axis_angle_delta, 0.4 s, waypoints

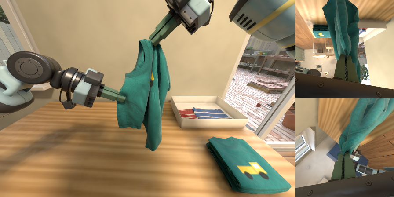R 547 -20 1293, 13 72 -68, -58 -50 -64, 2. L 521 90 1122, 26 -82 -51, 95 11 29, 2. Base. Head 0 28. Camera 225 0 1276, 88 0 -47, 0 -100 0

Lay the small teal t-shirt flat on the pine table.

right position: 1.1 -1.2 -0.2; rotation: -0.15 -0.18 -0.97 10.6; gripper: 0.0
left position: 1.6 1.8 2.5; rotation: 0.82 -0.48 0.31 10.3; gripper: 0.0
